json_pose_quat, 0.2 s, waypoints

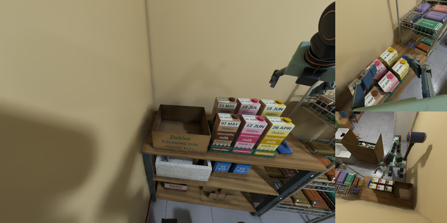R 419 -268 382, 58 -47 -66, -63 -78 0, 94. Base. Head 4 35. Camera 7 140 553, 81 5 -58, 6 -100 0
{"arm": {"position": [0.419, -0.268, 0.382], "rotation": [0.135, 0.861, -0.303, 0.386], "gripper": 0.094}, "base": [0.000, 0.000, 0.000], "head": [0.063, 0.619]}

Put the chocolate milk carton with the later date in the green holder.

{"arm": {"position": [0.415, -0.273, 0.383], "rotation": [0.134, 0.863, -0.298, 0.385]}}
